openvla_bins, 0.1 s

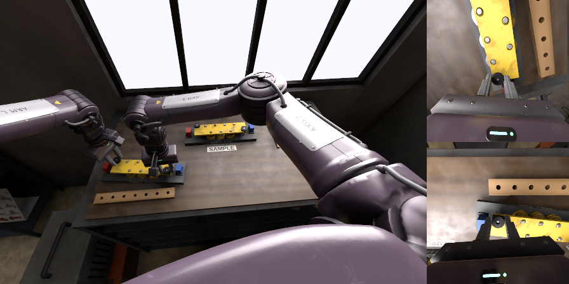R -177 105 650, -1 61 79, -98 13 -11, 30. L -386 68 678, 0 61 79, -35 74 -58, 27. Base. Camera 661, 0 -61 -79

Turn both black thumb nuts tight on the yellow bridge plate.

128 128 128 128 128 128 96 128 128 128 128 128 128 98 128 128 128
